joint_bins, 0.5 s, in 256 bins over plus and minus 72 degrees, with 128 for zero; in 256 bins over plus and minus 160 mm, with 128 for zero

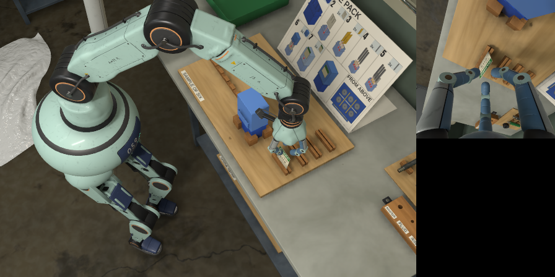R joints -8 38 88 -1 47 -40, 544 75 911, 0 0 -100, 67 74 0, 25, tips 0 -20 146, 17 10 146, -18 10 146. Torso joints 286. Base. Camera 619 -594 2067, -22 47 -86, 94 34 -6

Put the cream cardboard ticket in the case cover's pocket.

128 132 128 128 123 128 15 128 131 128 125 126 128 132 126 128 128 128 128 128
